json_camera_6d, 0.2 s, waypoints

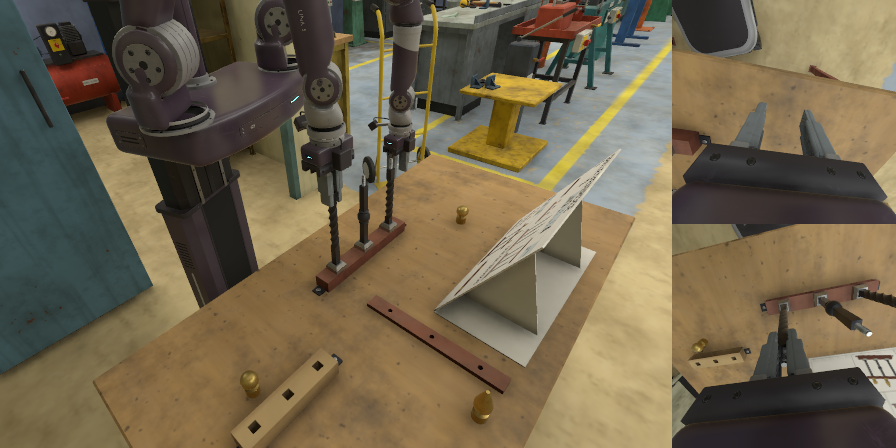R -9 -55 747, 6 80 59, 68 -47 57, 14. L 191 -167 1147, 4 80 59, 68 -46 57, 48. Base. Camera 629, -5 -80 -60
{"right": {"position": [-0.009, -0.055, 0.747], "rotation": [-0.730, -0.372, 0.573, 0.681, -0.466, 0.565], "gripper": 0.014}, "left": {"position": [0.191, -0.167, 1.147], "rotation": [-0.728, -0.382, 0.569, 0.684, -0.457, 0.568], "gripper": 0.048}, "base": [0.000, 0.000, 0.000]}

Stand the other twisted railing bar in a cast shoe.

{"right": {"position": [-0.009, -0.051, 0.750], "rotation": [-0.730, -0.372, 0.573, 0.681, -0.466, 0.565], "gripper": 0.000}, "left": {"position": [0.191, -0.167, 1.147], "rotation": [-0.728, -0.382, 0.569, 0.684, -0.458, 0.568], "gripper": 0.048}, "base": [0.000, 0.000, 0.000]}
